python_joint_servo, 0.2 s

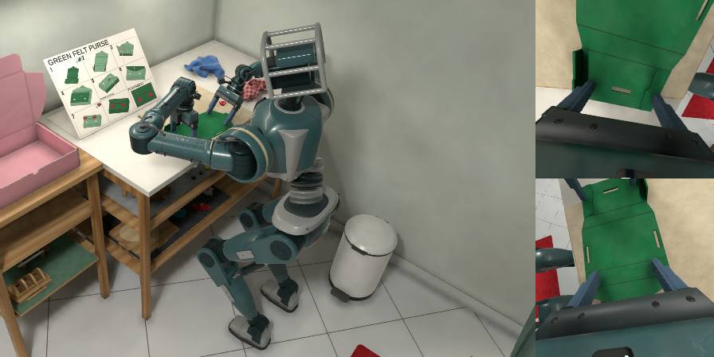R joints 105 62 -113 122 -69 44 -33, 396 -124 29, 9 62 -78, 99 -14 0, 90. L joints 87 27 -83 105 89 -96 161, 417 64 27, 0 0 -100, -99 13 0, 100. Torso joints 242. Base. Camera -572 1257 1154, 34 -69 -64, -82 -55 14
right.servo_j([1.837, 1.078, -1.972, 2.134, -1.197, 0.763, -0.584])
right.gripper.move(0.090)
left.servo_j([1.517, 0.467, -1.453, 1.833, 1.547, -1.677, 2.805])
left.gripper.move(0.100)
torso.move(0.242)
base.move(0.000, 0.000, 0.000)

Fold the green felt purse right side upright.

right.servo_j([1.833, 1.073, -1.980, 2.137, -1.216, 0.755, -0.578])
left.servo_j([1.524, 0.483, -1.426, 1.841, 1.567, -1.672, 2.789])
left.gripper.move(0.060)
